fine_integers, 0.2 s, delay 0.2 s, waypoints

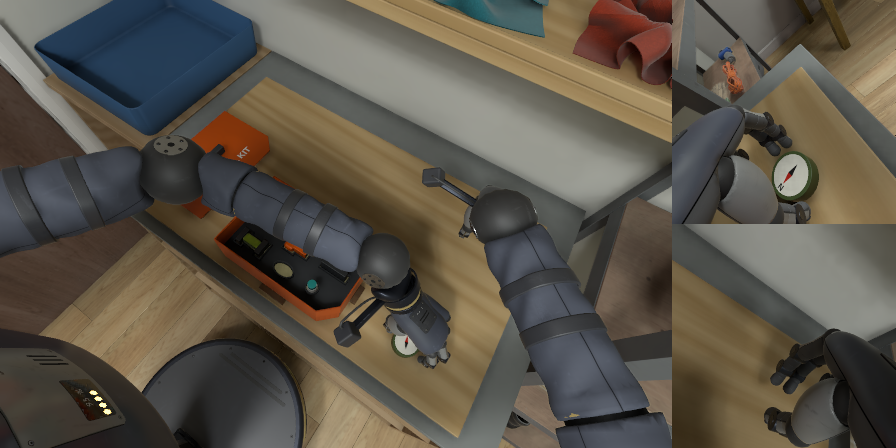R 639 -275 99, 0 0 -100, 100 -9 0, 21, tips 15 29 125, 24 65 125, 6 65 125, -10 41 66, -21 39 60. L 408 -287 33, 0 0 -100, 7 100 0, 57, tips 15 -11 124, 24 -83 125, 6 -83 126, -10 -40 66, -21 -39 59. Base. Camera 254 -207 642, 40 22 -89, 56 -83 4
63858,-27545,9912,23160,21188,54,2098,1485,2889,12460,2399,6500,12537,597,6475,12549,-969,4064,6573,-2102,3887,5950,40780,-28723,3297,-1058,-31363,-3,5656,1457,-1100,12428,2395,-8251,12539,638,-8261,12565,-993,-4019,6608,-2117,-3949,5897,0,0,0

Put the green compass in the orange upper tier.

63863,-27543,9906,23160,21190,51,3891,1485,1989,12460,2399,7400,12537,597,7275,12549,-971,4063,6571,-2055,3877,5909,40792,-28753,3177,-863,-31398,44,4437,1457,-1800,12428,2395,-7751,12539,638,-7661,12565,-1003,-4017,6580,-2170,-3952,5818,-2,0,-3
